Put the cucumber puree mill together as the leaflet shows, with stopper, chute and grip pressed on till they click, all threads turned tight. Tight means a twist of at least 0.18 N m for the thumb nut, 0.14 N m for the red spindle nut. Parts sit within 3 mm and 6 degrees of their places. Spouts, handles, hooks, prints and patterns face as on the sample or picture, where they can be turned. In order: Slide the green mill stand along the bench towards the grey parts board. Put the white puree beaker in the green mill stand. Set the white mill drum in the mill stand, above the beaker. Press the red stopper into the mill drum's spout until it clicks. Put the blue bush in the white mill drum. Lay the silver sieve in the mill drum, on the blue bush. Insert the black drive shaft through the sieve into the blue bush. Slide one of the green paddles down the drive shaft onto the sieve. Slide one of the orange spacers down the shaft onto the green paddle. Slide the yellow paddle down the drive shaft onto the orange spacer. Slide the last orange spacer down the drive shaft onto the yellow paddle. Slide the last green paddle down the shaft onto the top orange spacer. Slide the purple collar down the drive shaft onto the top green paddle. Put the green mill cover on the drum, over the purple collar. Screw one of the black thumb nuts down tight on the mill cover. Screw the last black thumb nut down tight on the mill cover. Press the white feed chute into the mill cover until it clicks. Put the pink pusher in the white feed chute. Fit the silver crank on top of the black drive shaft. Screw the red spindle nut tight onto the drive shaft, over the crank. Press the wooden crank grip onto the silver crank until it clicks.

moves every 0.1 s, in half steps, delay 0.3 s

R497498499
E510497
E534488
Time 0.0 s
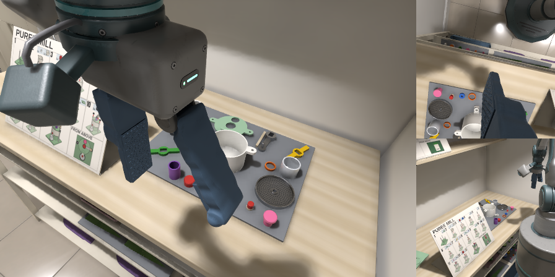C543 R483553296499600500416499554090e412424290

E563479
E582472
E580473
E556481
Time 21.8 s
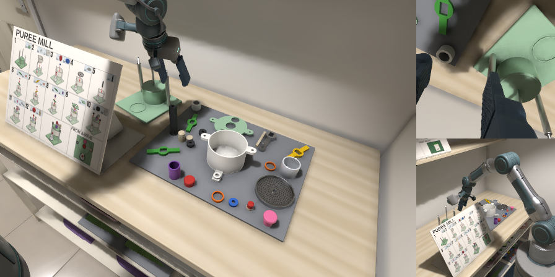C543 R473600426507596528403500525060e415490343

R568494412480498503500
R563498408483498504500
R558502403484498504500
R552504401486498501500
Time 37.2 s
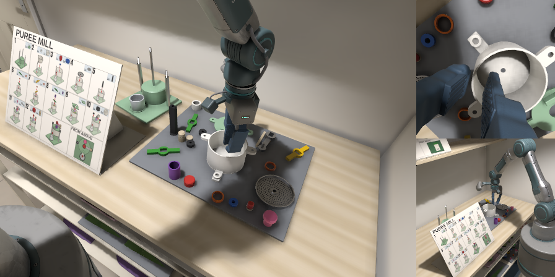C543 R519611365499600501483499599019e467481320

R498496500
hold
hold
hold
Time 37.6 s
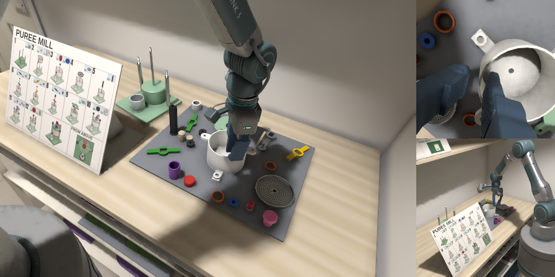C543 R519614365500600500484500599019e468482321

R496498501
R494498501
hold
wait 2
R498508500
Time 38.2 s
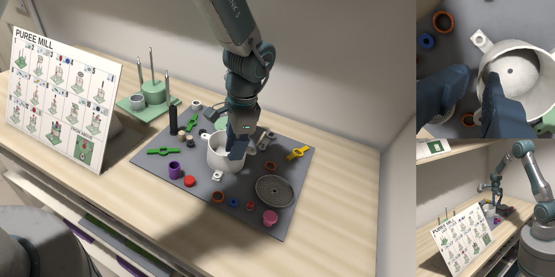C543 R519614365500600500484500599019e467482321

R498520502
R500534502
R500540502
R498538500
R498530500
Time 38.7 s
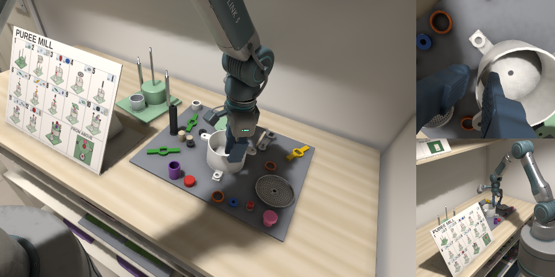C543 R519618366500600500484500599019e469484323

R499520494
R499512492
hold
R498500498
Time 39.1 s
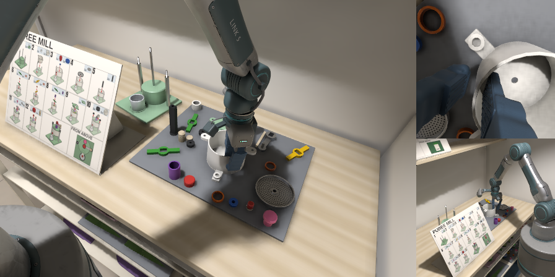C543 R519626366500600500484500599019e472488325

R498498498
R498498498500500500481
hold
hold
hold
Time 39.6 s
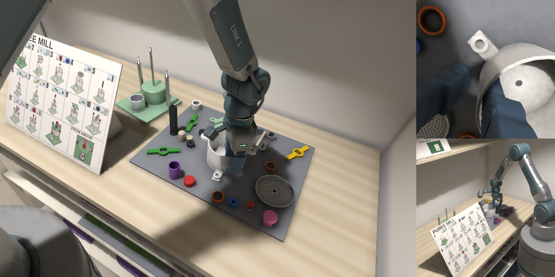C543 R519627365500600500484500599019e473488325

hold
hold
hold
hold
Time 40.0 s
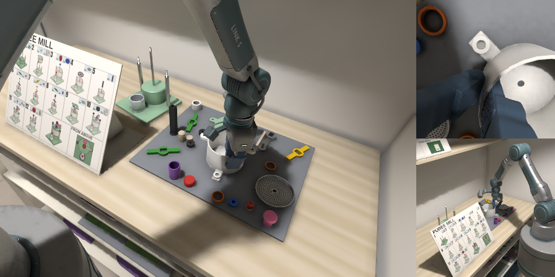C543 R519627365500600500484500599004e473488325

R498484500
R496472499
R496454499
R496438499
R493416505
R484402514500502500500
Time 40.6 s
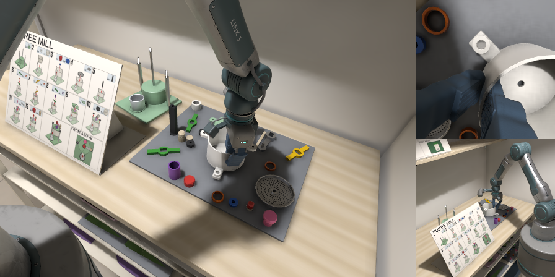C543 R519622365500600500484500599004e471485323

R474398526500504500500
R462402537500504500500
R451414550500506500500
R442426559500508500500
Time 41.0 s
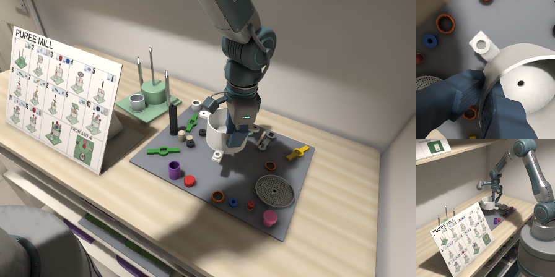C543 R517603368501600500485500599003e462477318

R435440567500508502500
R432452573500508502500
R429460576500510500500
R426466576502510500500
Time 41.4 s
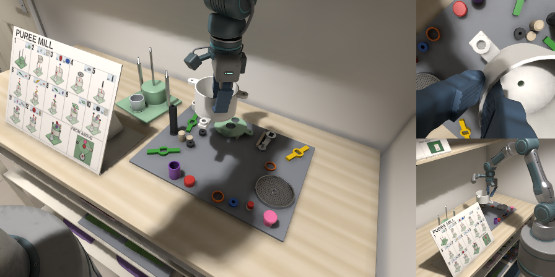C543 R505587380501600500491500600003e452473318

R425468577502510500500
R425474577502510502500
R424478578502508502500
R426480578502508500500
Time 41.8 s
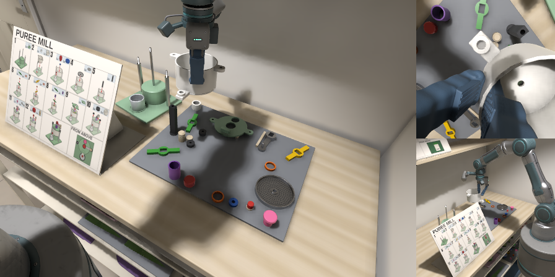C543 R490580397501600499498501600003e445473323

R425484579502510500500
R424488580502510500500
R426494580500510502500
R427496577502510502500
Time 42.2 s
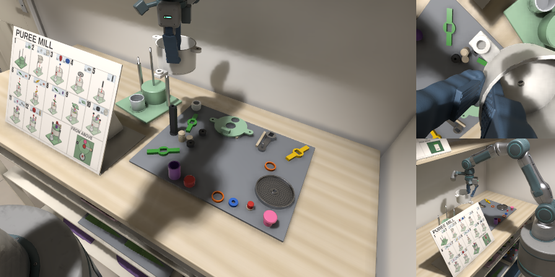C543 R474576414501600499505501600003e440476332

R432498572502510500500
R438496563502508500500
R455496546
R473496528502502502500
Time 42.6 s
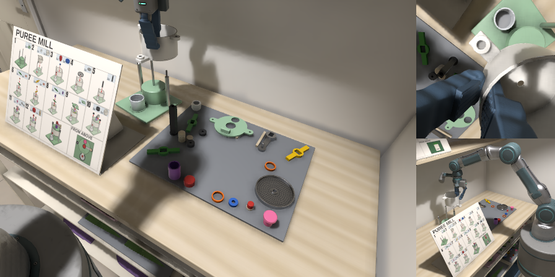C543 R458576431501600498513502599003e435483343

R491496509
hold
hold
R499496496
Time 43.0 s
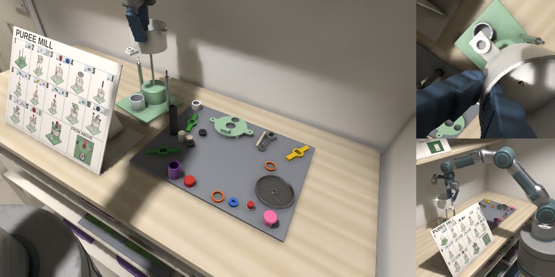C543 R451576438501600499515501599003e433487348

hold
R501496494
hold
hold
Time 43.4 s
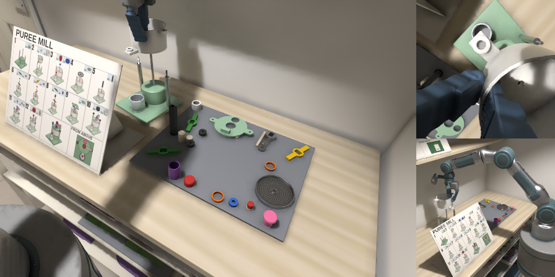C543 R451576438501600499515501599003e433487348

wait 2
R501498494502502500500
R503500493
R503500493
R501502496
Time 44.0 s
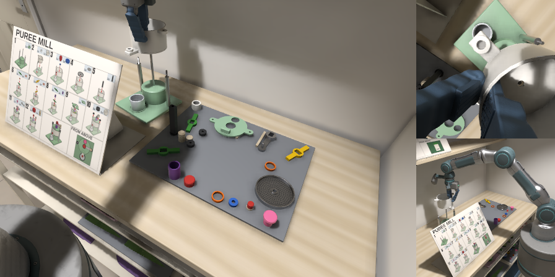C543 R452576438501600499515501599003e433486347

R500504498
R499504496
hold
R501498496
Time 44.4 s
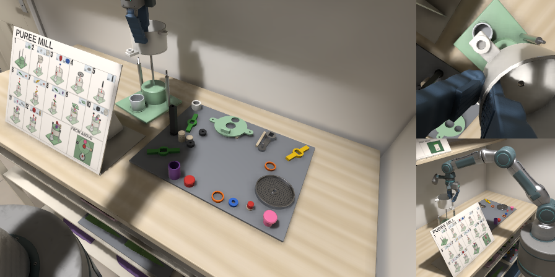C543 R452577437501600500516500599003e433486347

hold
hold
hold
hold
hold
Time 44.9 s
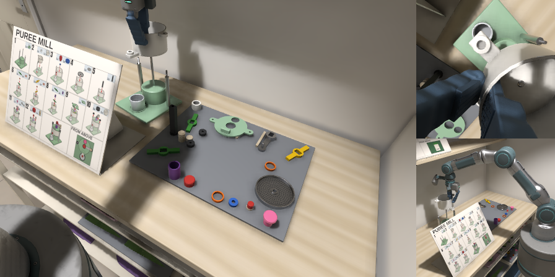C543 R452578437501600500516500599003e433486347

R501496496
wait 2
R501506496
R501520496
R502540498
R502556498
R502568498
R501570496
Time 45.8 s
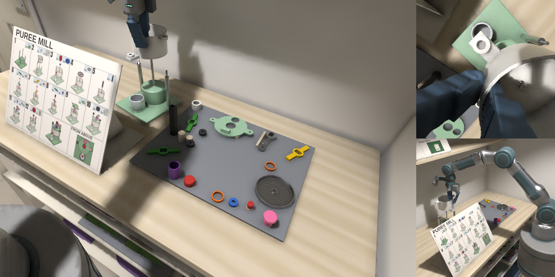C543 R452583437501600500516500599003e433487348

R501564496
R499556496
R499542496
R499528496
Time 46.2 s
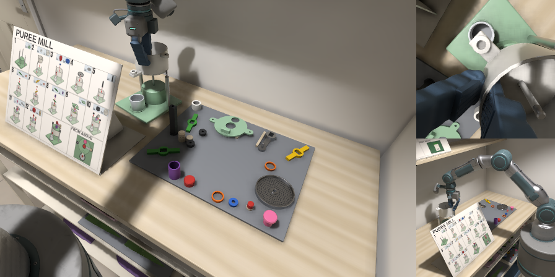C543 R452598437500600500516500599003e434492352

R502510498
hold
hold
hold
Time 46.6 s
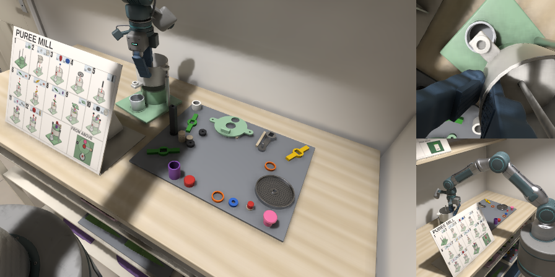C543 R452605437501600500516500599003e434494355

R499498496
R499502496
R499504496
R500506498
R500504498
hold
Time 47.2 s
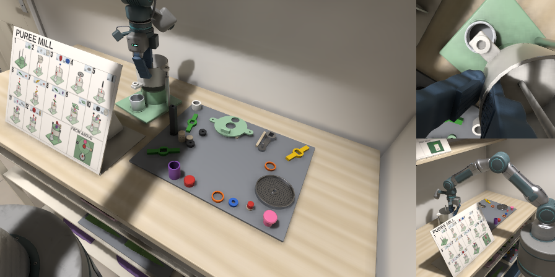C543 R452606437501600500516500599003e434495355

hold
R501494496
hold
hold
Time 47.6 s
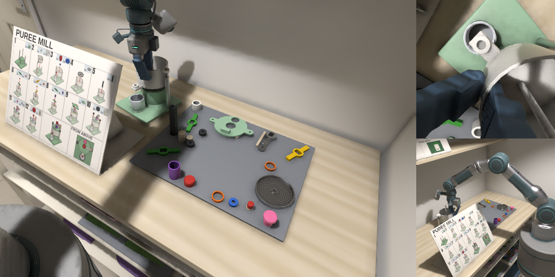C543 R452607437501600499516501599003e434495356

R500508498
R500518498
R502520498
R502516498502500500510
hold
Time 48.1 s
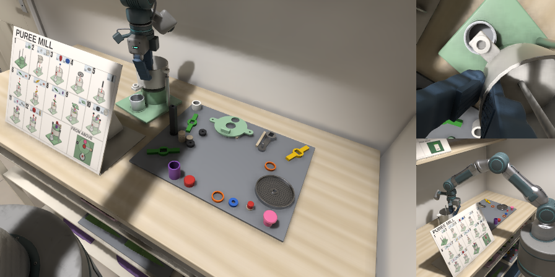C543 R452608437501600499516501599003e435496356

hold
hold
hold
hold
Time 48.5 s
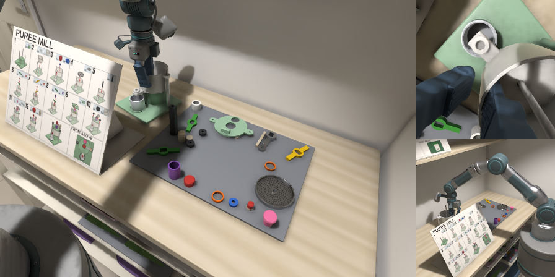C543 R452612437501600500516500599016e435497357

R500488498
R500474500
R500450500
R503434495500500500507
R512444484
R523468468502498500500
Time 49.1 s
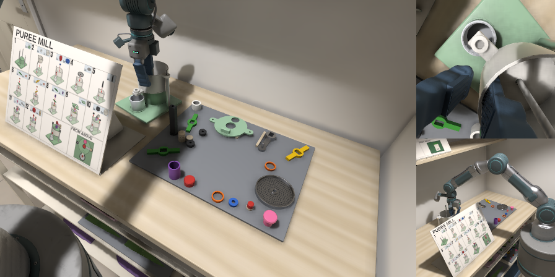C543 R452608438501600500516500599016e434495355

R542492446
R557502428502498502500
R567508414504498501500
R570508409504496499500
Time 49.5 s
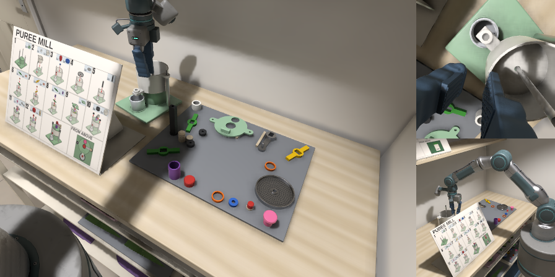C543 R455599434501600501515499599023e436489349

R570508409504496497500
R572510409
R572510409502498500500
R572508410504498499500
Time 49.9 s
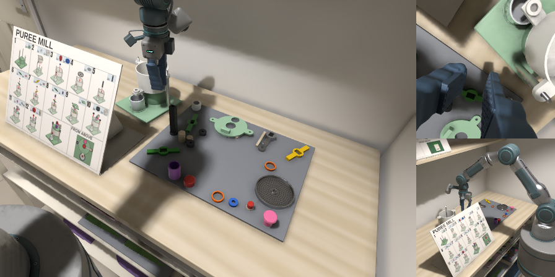C543 R469601416501600504513496599023e442481338

R569508409504498499500
R569508408502496500500
R571510410502496500500
R571510410504498497500
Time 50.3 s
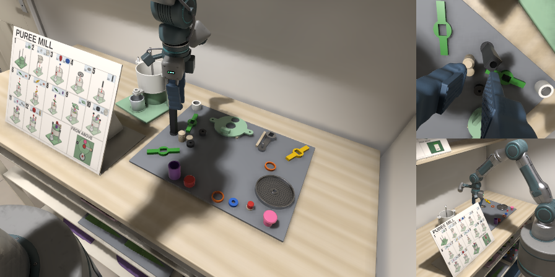C543 R485604397501600507511493599023e448476328

R570510411504498497500
R569508410502498500500
R569508410502498500500
R569508410502498498500
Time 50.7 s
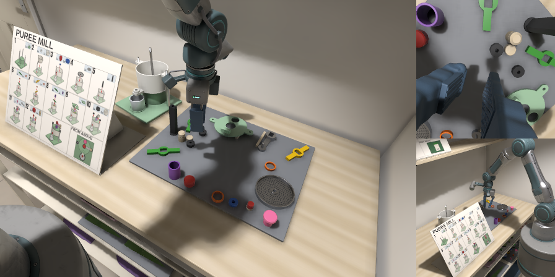C543 R500606378501599510509490599023e455474319

R569508410502496498500
R569512412504496499500
R566522417
R559536424502498500500
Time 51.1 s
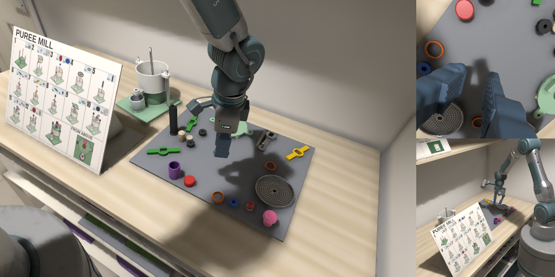C543 R515608359501599513507487599023e463475310

R541556445
R524568467
R510558486500500498500
R501538496
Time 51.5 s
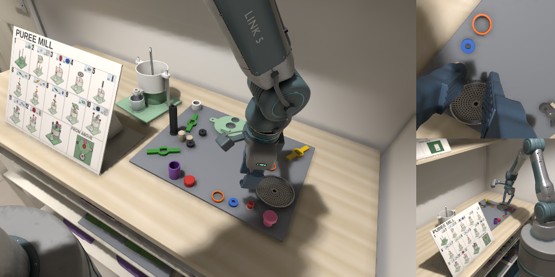C543 R529615342500599516505484599023e474479305

R496516499
hold
hold
hold
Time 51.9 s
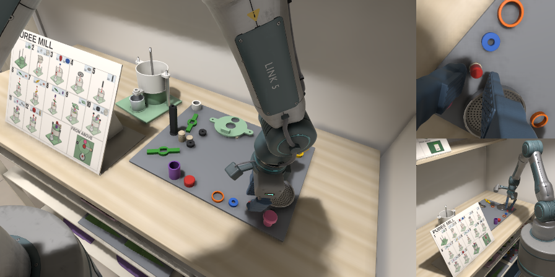C543 R531626339500599516504484599023e480484306

hold
hold
R494498503
hold
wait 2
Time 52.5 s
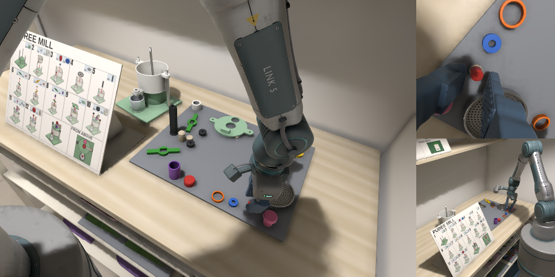C543 R531626339500599516504484599023e480484306

R498504500
R498512500
R498520500
R498522498
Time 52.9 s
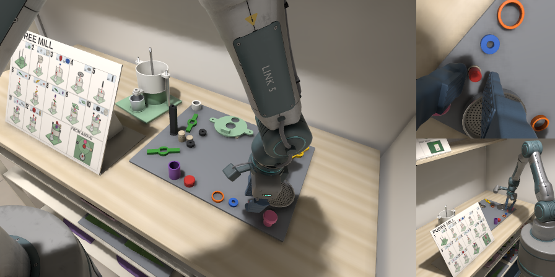C543 R531627340500599516504484599023e480485307

R497520496
R497514496
R497506496
R498500498
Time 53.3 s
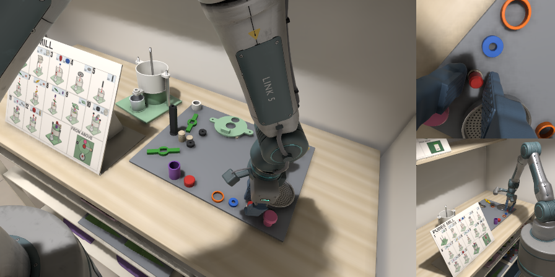C543 R531632340500599516504484599023e483487308

hold
R498498500500500498487
hold
hold
hold
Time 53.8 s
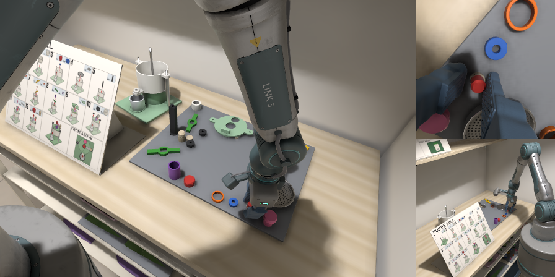C543 R531633340500599516504484599023e484488308

hold
hold
hold
hold
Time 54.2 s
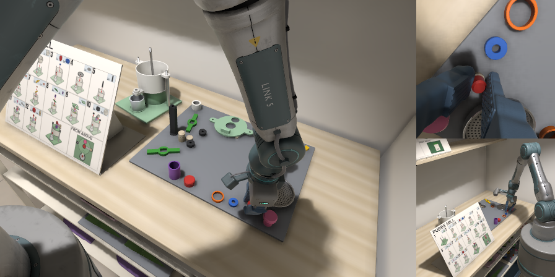C543 R531633340501599516504484599014e484488308

R496486499
R496472499
R496456501
R491444506500498500500
R476436523500492502500
R457436542500486500500
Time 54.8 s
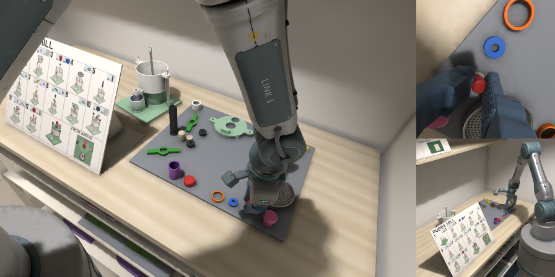C543 R531629340501599516504484599014e481485307

R439450561500480500500
R427464572500476500500
R425470579500474502500
R425472579502472502500
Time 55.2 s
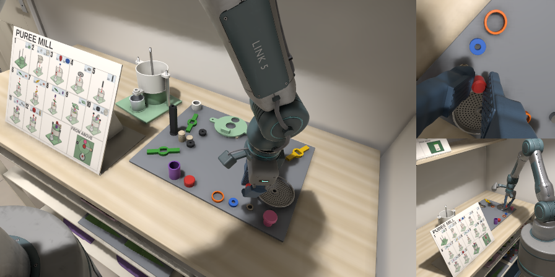C543 R525617346500599516497484599014e470478308

R425472577502472502500
R423472577502474502500
R423472578502474502500
R422472578502474500500
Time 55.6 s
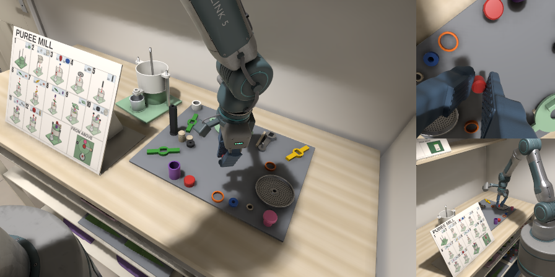C543 R509611362497599515478485596014e461475314

R424472578502474500500
R425472579501474502500
R425472577501472503500
R425472577502472501500
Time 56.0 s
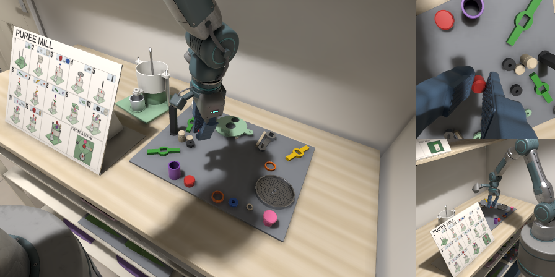C543 R493605379494599514460485590014e452473319

R424472578504474502500
R423472578503474504500
R425472577501474503500
R427472577502474501500
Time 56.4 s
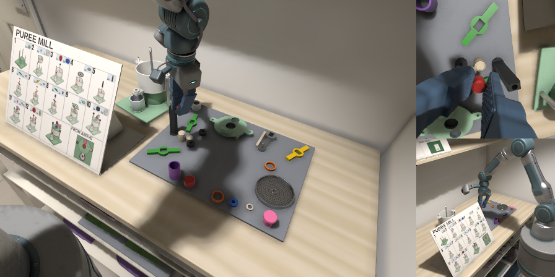C543 R477600396491599513442485580014e445474325

R426470576502474501500
R426472574502474501500
R426478576502474501500
R428488575501474501500
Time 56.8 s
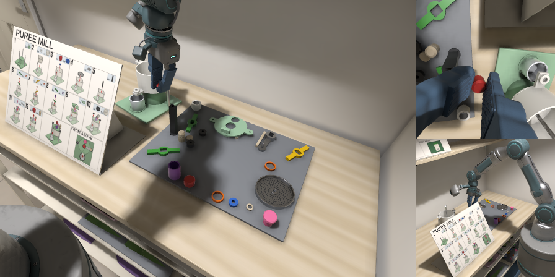C543 R461594413488599511428484568014e439477333

R437512567501476501500
R448538553503482503500
R466562535503488503500
R482570516
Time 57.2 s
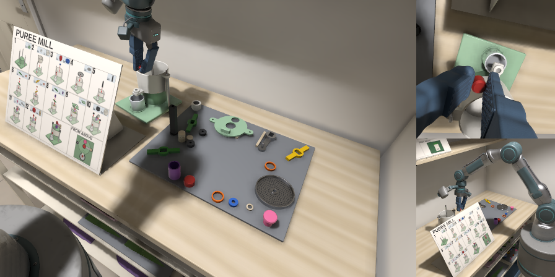C543 R446591429486599508416484553014e434483343

R495558504503498500500
R500536497
R501514494
hold
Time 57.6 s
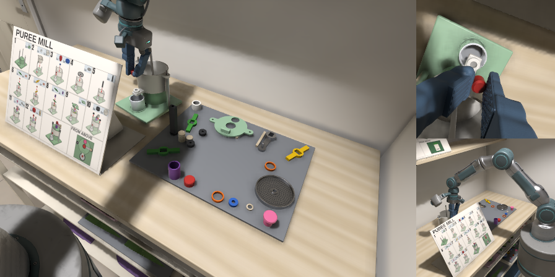C543 R439605436484599507413483546014e433491351

hold
hold
hold
hold
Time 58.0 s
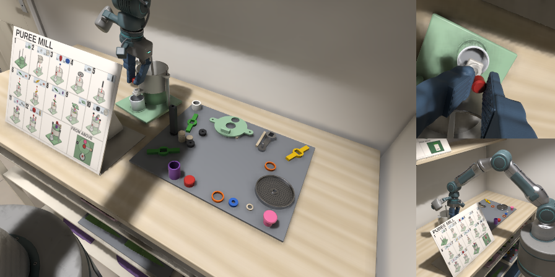C543 R439608436484598508413483546014e433491352

R502498496
R504498495
hold
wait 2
R502506499
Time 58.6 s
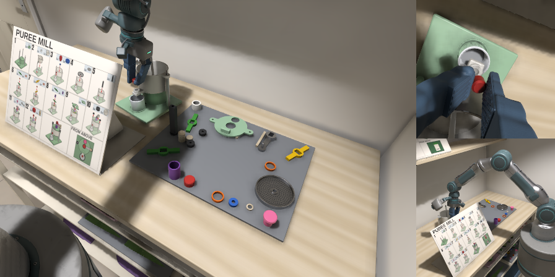C543 R440608436484598508413482546014e434491352

R502516499
R502522499501500502500
R500520497
R500512497
hold
